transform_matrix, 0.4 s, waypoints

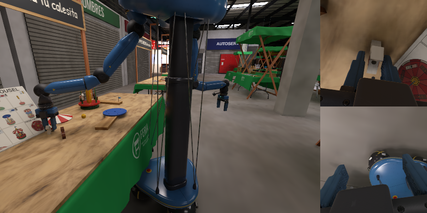R 42 -562 771, 0 0 -100, -98 18 0, 94. L 63 758 795, 0 0 -100, 25 97 0, 30. Base. Camera -927 484 1168, 88 -38 -28, -40 -92 1
right matrix: -0.178 -0.984 -0.002 0.042 -0.984 0.178 -0.003 -0.562 0.004 0.002 -1.000 0.771; gripper: 0.094
left matrix: -0.968 0.251 -0.003 0.063 0.251 0.968 0.001 0.758 0.003 0.001 -1.000 0.795; gripper: 0.030
base: 0.000 0.000 0.000

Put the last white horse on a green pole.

right matrix: -0.169 -0.986 0.003 0.042 -0.986 0.169 0.000 -0.562 0.000 -0.003 -1.000 0.771
left matrix: -0.967 0.256 -0.006 0.063 0.256 0.967 -0.001 0.758 0.005 -0.002 -1.000 0.795; gripper: 0.000
